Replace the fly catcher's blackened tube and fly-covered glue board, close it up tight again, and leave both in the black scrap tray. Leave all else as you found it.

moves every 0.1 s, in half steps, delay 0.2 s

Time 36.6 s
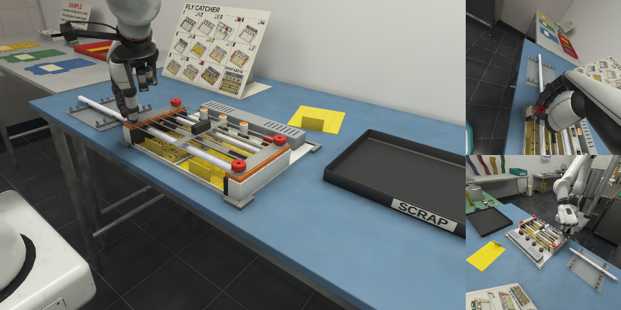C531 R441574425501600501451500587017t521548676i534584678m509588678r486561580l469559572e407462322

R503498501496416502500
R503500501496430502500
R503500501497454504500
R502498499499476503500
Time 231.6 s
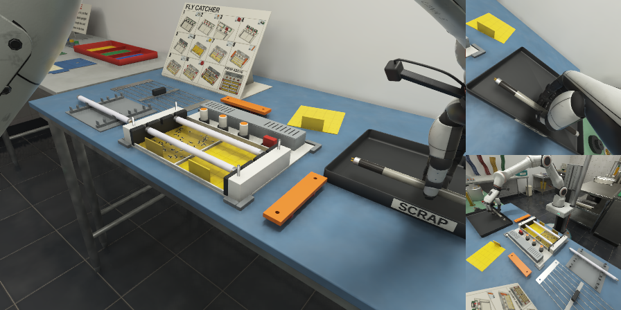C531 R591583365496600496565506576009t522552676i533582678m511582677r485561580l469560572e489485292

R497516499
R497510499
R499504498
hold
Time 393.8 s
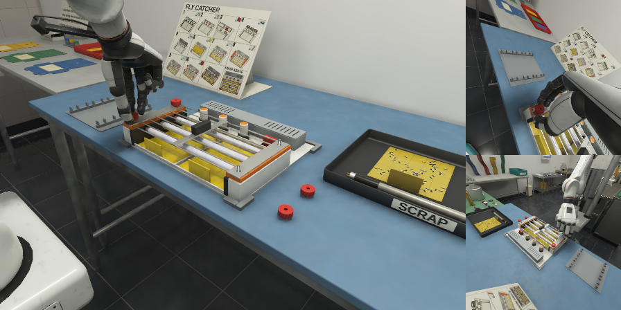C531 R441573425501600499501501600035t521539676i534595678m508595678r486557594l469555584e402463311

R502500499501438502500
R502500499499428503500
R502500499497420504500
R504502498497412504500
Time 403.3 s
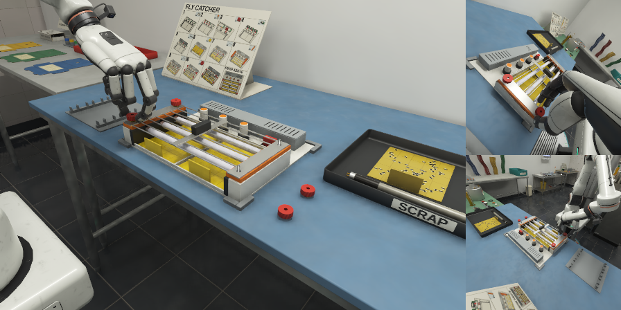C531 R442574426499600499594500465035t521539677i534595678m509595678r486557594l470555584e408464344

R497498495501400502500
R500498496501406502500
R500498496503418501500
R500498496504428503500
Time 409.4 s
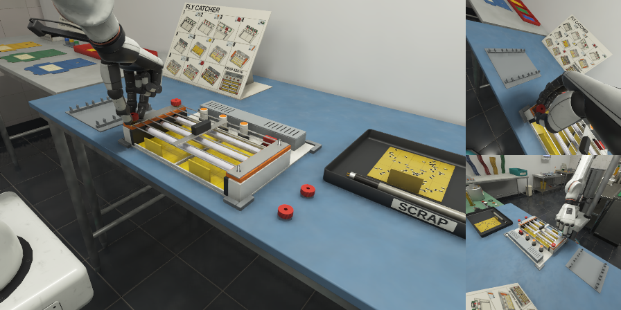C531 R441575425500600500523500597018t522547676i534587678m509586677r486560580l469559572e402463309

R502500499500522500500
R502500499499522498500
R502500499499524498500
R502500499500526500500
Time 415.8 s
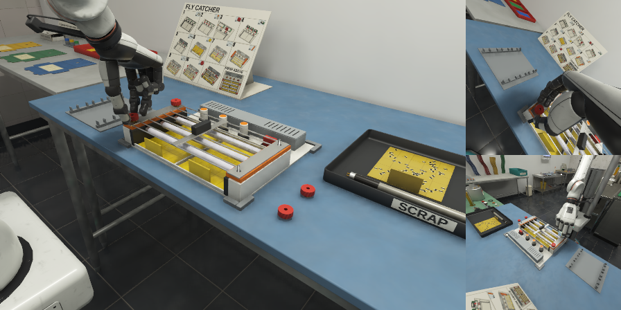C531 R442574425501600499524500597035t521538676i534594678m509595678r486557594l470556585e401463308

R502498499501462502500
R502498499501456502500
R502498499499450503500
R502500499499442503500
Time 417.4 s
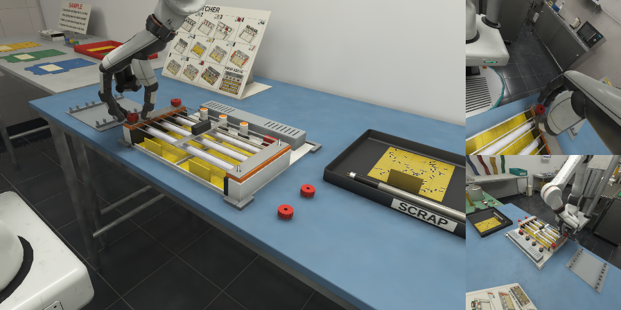C531 R442575426500600501400500504035t521538676i534594678m509595678r486557594l470556585e425468350

Rt500501500i500499500m500498500
Rt500507500i500493500m500493500
Rt500512500i500489500m500488500
Rt500511500i500488500m500488500
Rt500505500i500498500m500499499
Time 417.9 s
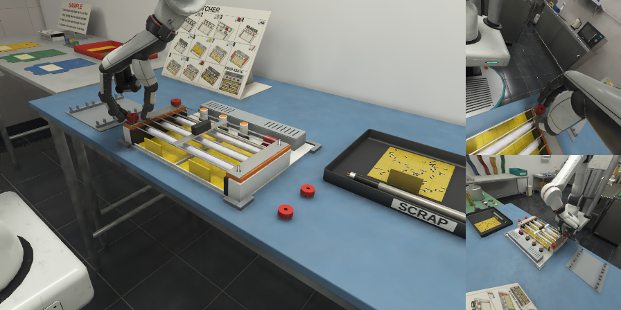C531 R442575426500600501400500504031t521540677i534592678m509592678r486557594l470556585e425468350

Rt501506497i499498498m500497497r500500499l500500499
Rt502515495i498494497m500493496r500500496l500500496
Rt502521492i498489496m500488495l501500496
Rr500500496l501501496
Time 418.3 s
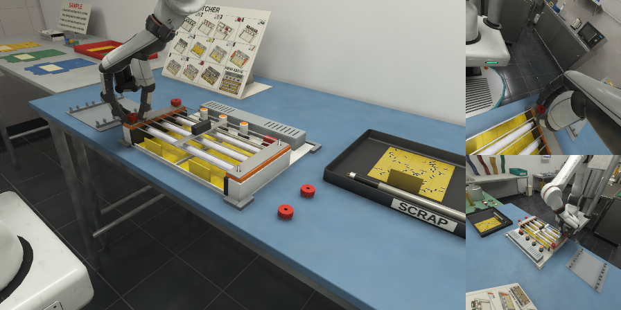C531 R442575426500600501400500504020t521546677i534587678m509587678r486557594l470556584e425468350

R501498497500514500500i498489497r500500496l501501496
R501498497500532500500t502520494r500500496
R500496496500556500500r500501496l500501497
R498498496502578499500r500501496l500501497
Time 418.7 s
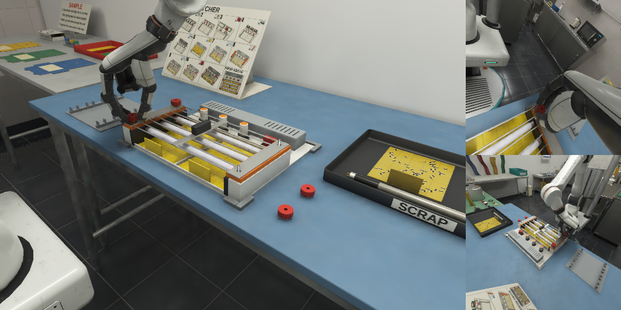C531 R442575426500600500400500508018t522547676i534586678m509586678r486557588l470556579e425468350

R499498498502588499500
R501498497502588499500r499501496l500501497
R501498497504584498500
R500498496503578496500
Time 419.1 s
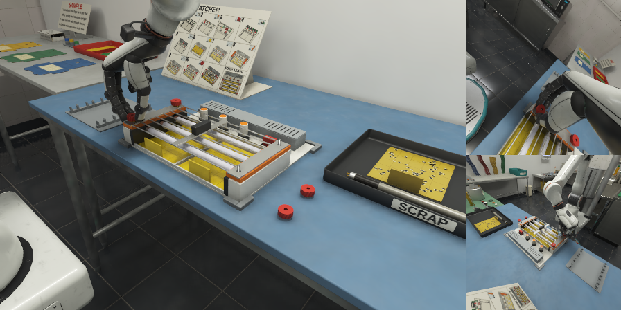C531 R442575426500600499418500557018t521546676i534585678m509586678r486558583l470558575e419464338

R499498498503570496500r500502498l500501499
R499498498503562496500
R501498497503554496500t504521494r500502499
R501498497503546496500
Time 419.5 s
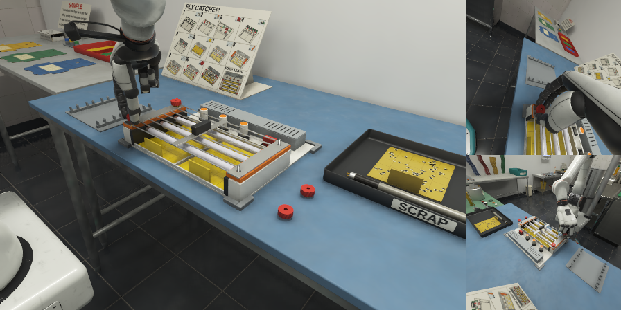C531 R442575426499600499464501593018t521546676i534585678m509586678r486559580l469559573e408462323

R501500497501540497500
R501500497501534497500
R502500499501530497500
R502500499499528498500
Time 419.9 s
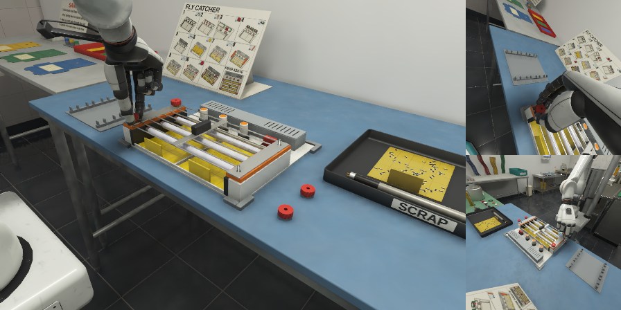C531 R441575425500600500500500600018t522547676i534586678m509586678r486560580l469559572e403462313

R502500499499526498500
R502500499499524498500
R502500499500522500500
R502500499500522500500
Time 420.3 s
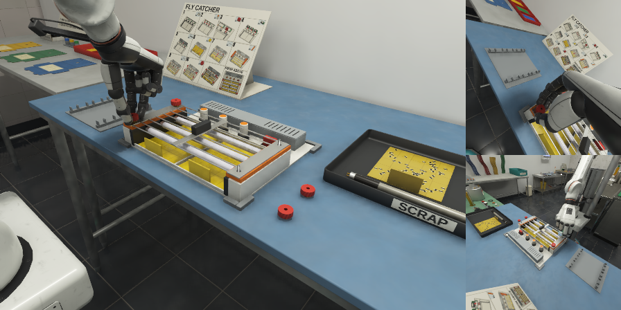C531 R441575426500600499522501597018t522547676i534586678m509586678r486560580l469559572e402463309

R502500499499522498500
R502500499499522498500
R502500499499524498500
R502500499500526500500
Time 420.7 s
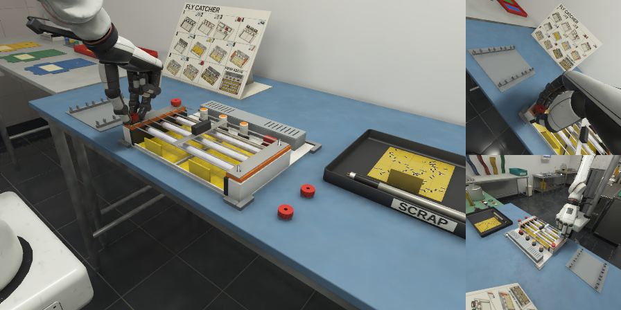C531 R441575426500600500538500592018t522547676i534586678m509586678r486560580l469559572e402463307

R504500498500528500500
R504500498499532498500
R502500499499540498500
R503498501499548498500
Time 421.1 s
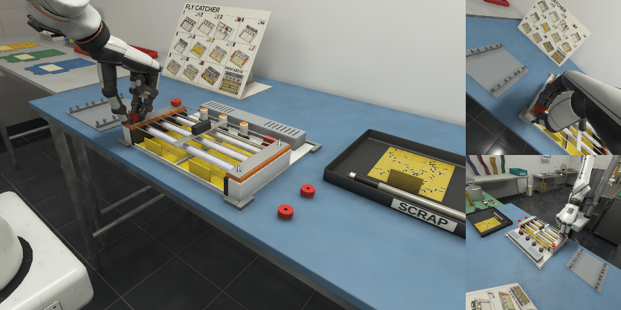C531 R441575426499600500555500583018t522546676i534586678m509586678r486560580l469559572e403463307

R504498500499560498500
R503498501499572498500t501522492m499491496r499501499
R503498501499584498500
R505498502497590499500
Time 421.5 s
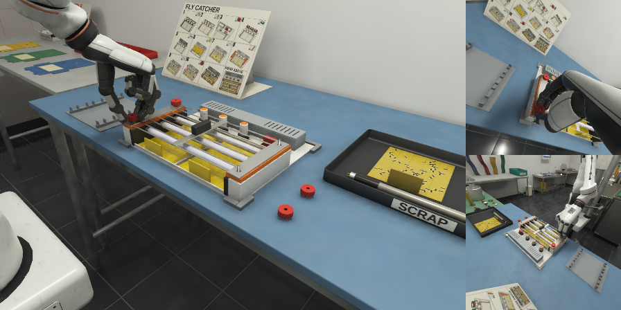C531 R441575426499600500581500558018t523546677i534586678m509585678r486560580l469559572e406462312

R505498502497594499500
R503498501497598499500
R504496500497598499500
R504496500498598501500
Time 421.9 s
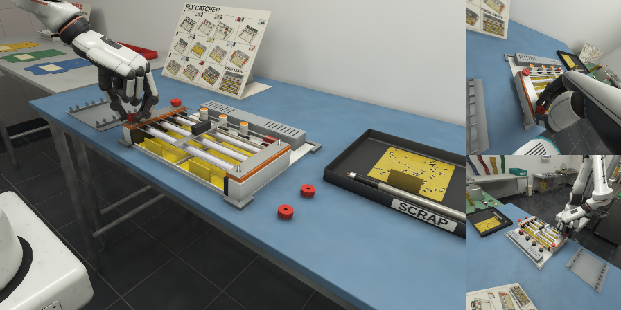C531 R441575426500600501600500495018t521545676i534584678m509584677r485561579l469559572e408462331

R504498500498598501500t503523493i499493497m499492497
R504498500498598501500
R504496498499596503500t505524493
R504498498499598503500
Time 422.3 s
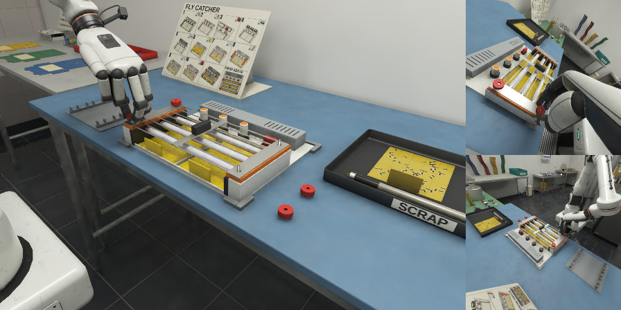C531 R441576426501600501570500428018t519545676i534583677m509585678r485561579l469559572e409467353

R504498498499598503500
R502498499502598504500t508522493m500489495
R501498497502592504500
R501498497502588504500
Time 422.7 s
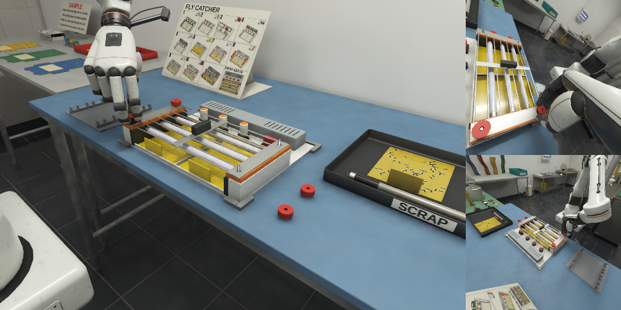C531 R442575426501600500503500400016t516547676i534582677m508587679r485561579l469559572e416473366

R501496497502570504500t511520494m500487495
R499496498504546503500
R497496499504524503500t515520494i498496499m499484494
R499498498500488500500
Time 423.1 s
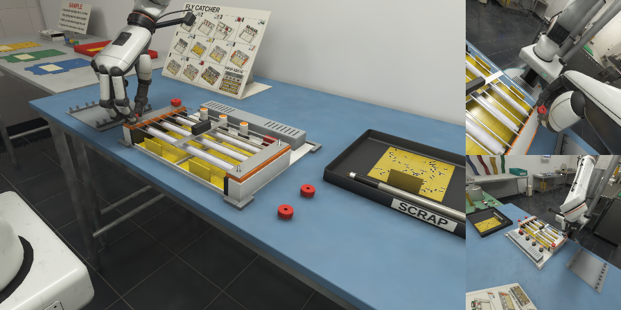C531 R442575426501600499444499417015t514549675i534581676m509588679r485561579l469559572e424475367

Rt517520494m498483493
hold
hold
Rt517521493m500485493
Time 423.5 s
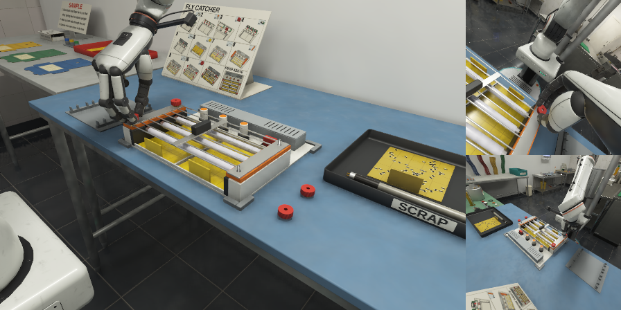C531 R442575426501600498444499417015t515548675i534581677m508588679r485561579l469559572e424475367

Rt510511497i499498499m500492497
Rt501501500i500499500m500499500
Rt500499500i500501500m500501500
Rt500499500i500502500m500501500
Rt501498500i500503500m500502500
Rt501498500i500503500m500502500
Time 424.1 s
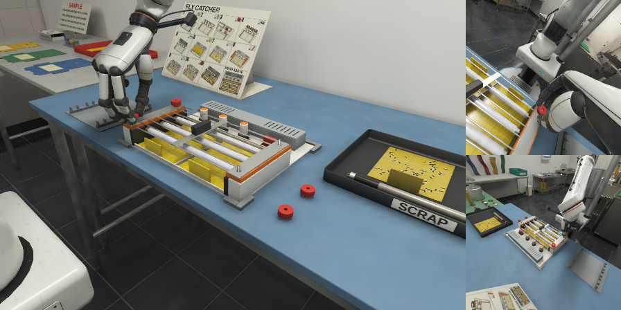C531 R442575426501600499443499418018t514546676i534582677m508590679r485561579l469559572e424475366

R499492498500500500500t503492500i500511500m500507499r500499502l500499502
R499478498t504491501i500514501m500507499r500497509l501497507
R508460493500494500500t505493501i499511501r500499507l501498505
R525440484500482500500i499504501m501501500r500499504l501498507
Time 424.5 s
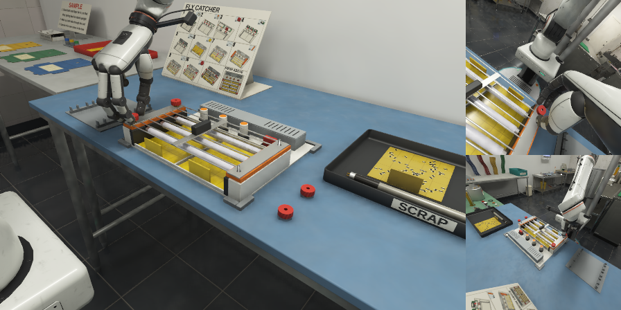C531 R442574426501600499443499418031t516541676i534591677m508595678r485560581l468559574e424475366

R550442470500464500500r501498505l501499506
R581466456500442500500t501499500i500499500
R602492444498426501500r500499504
R609500437497418499500r500500503
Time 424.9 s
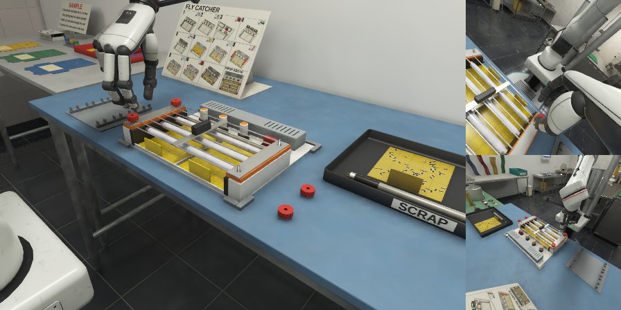C531 R450563422501600500461501408040t520536677i534598678m509597678r486557590l469556583e423472362

R615498434499416498500l500500501
R613498435499416498500
R613498435498416496500
R609498437498416496500
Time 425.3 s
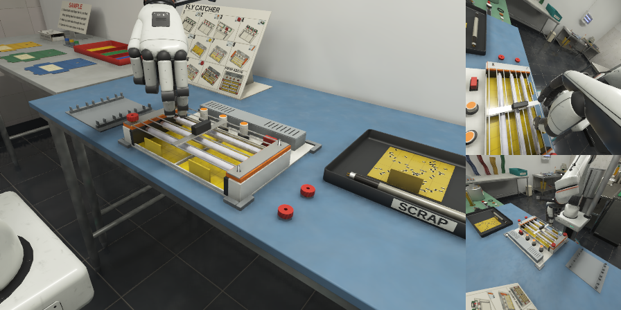C531 R474563409499600502522502402041t521536676i534597678m509597678r486557593l470556584e421468352

R608498438498418496500
R602498441500424496500
R595498445500428496500
R592498447500430496500
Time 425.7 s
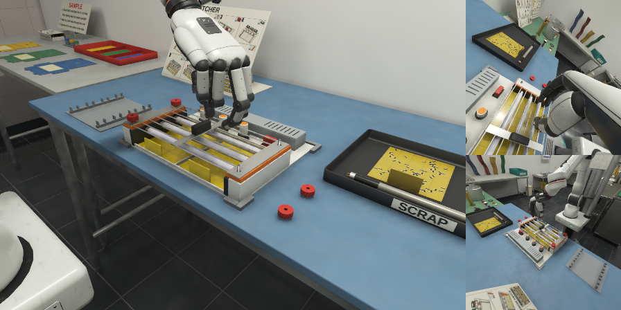C531 R498563396498600500575502433041t521536676i534597678m509597678r486557593l469556585e417463336

R585498451502436495500
R578500455503442496500
R568500458503446496500
R559500465502454495500
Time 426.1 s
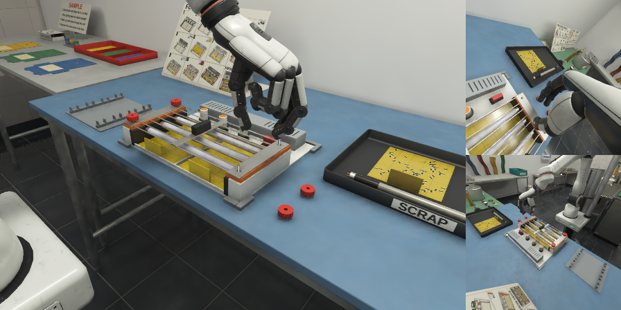C531 R517563385497600500598502479041t521536676i534597678m509597678r486557593l469556585e412462326

R546500472502462495500
R534502479503468496500
R527504483503470496500
R524508485501472497500
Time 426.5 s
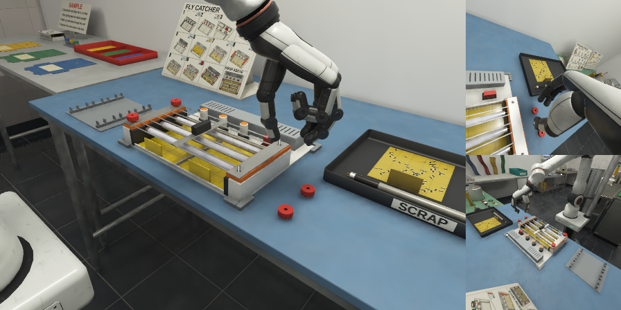C531 R529564379498600499599502512041t521536676i534597678m509597678r486557593l469556585e412462325

R520510487501474497500
R516510491502474499500
R514510492502474499500
R511510491502474499500
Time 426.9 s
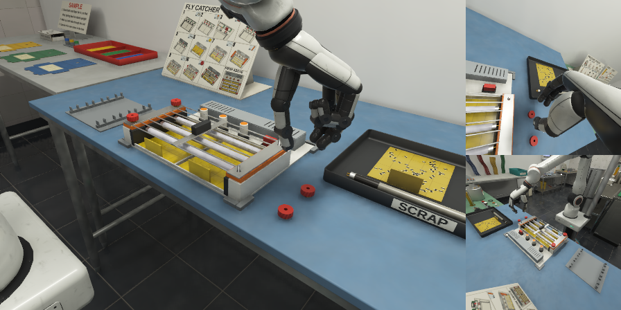C531 R534565376499600499594501533041t521536676i534597678m509597678r486557593l469556585e415462326

R510510492502474499500
R508514493502472499500
R506516494503470501500
R506518494503466501500
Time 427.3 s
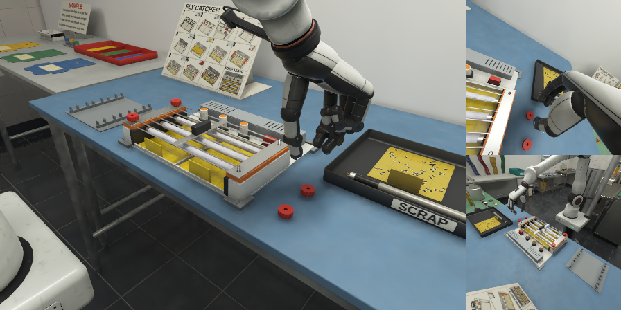C531 R537568374500600499586501552041t521536676i534597678m509597678r486557593l469556585e420463326

R505520497502464499500
R504524498502460499500
R504524498503460501500
R501520497501466502500
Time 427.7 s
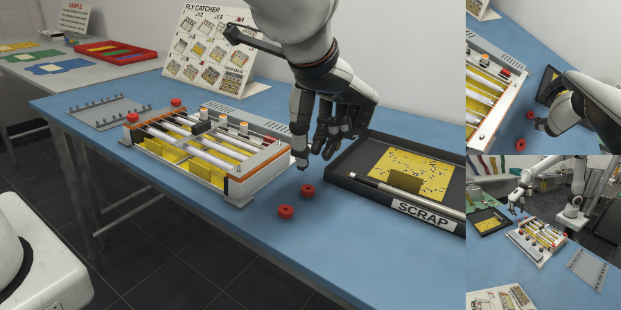C531 R538572374500600499569500573041t521536676i534597678m509597678r486557593l469556585e426464327

R499514498501478502500
hold
R499500498500498500500
hold
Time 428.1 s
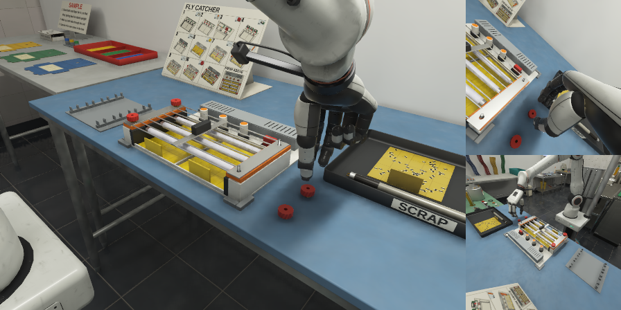C531 R538576374500600500551500586041t521536676i534597678m509597678r486557593l469556585e434466327

hold
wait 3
R496500502
R495500503
hold
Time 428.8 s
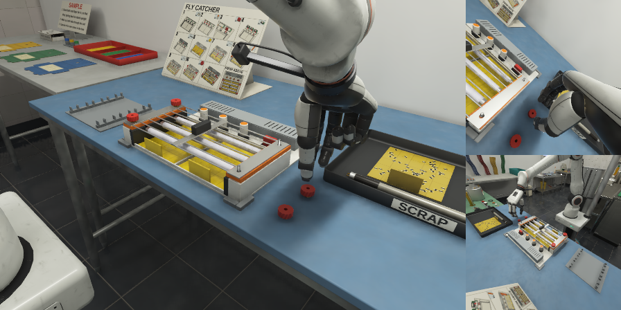C531 R538576373500600499551501586041t521536676i534597678m509597678r486557593l469556585e435466327

hold
hold
R500510500
R500524500
R498538501502500499500
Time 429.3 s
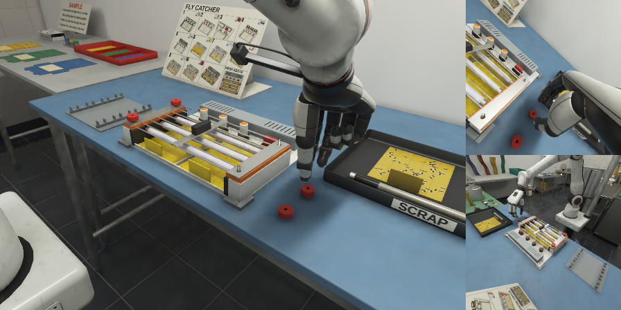C531 R538576374500600499551501586041t521536676i534597678m509597678r486557593l469556585e435466327

R497542504
R498538501
R498530501500498500500
R499522498
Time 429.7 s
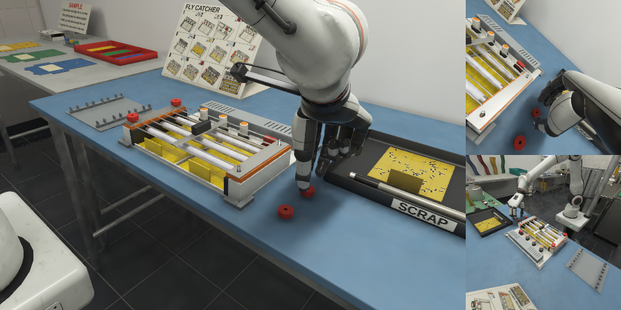C531 R538584374500600500551500586041t521536676i534597678m509597678r486557593l469556585e438467328

R497518499
hold
R498502501
hold
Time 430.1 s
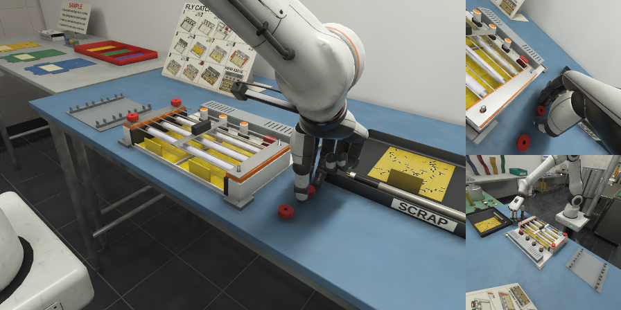C531 R538590374500600500550500586040t521536676i534597678m509596678r486557593l469556585e441468328

Rm500502500
Rt500503500i500498500m500497500
Rt500508500i500492500m500491500
Rt500512500i500489500m500488500
Rt500511500i500488500m500489500
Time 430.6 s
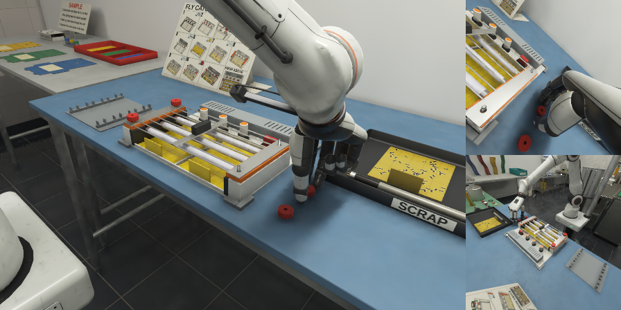C531 R538590374500600500550500586037t521537676i534596678m509595678r486557593l469556585e441469328

Rt500509500i500495500m500494500
Rt500498500i500495500m500500499
Rt501507497i499498499m499495497r499501499l501500499
Rt501514495i499495498m499491496r500500496l501500496
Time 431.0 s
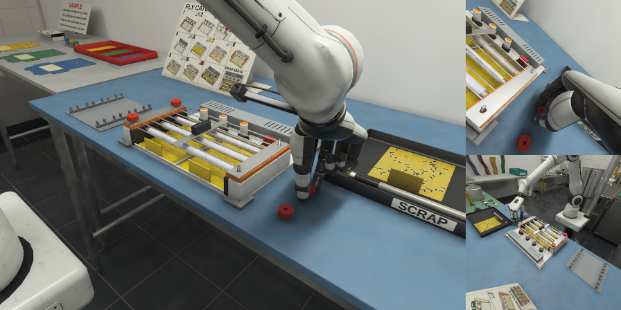C531 R538590374500600500550500586019t521545678i534584678m509587679r486557593l469556585e441468328

Rt502521494i499494497m499489496r500500496
Rt501513496i499496498m500492497r500500496l501501496
Rt500512497r500500496l501501496
Ri499496499r500500496
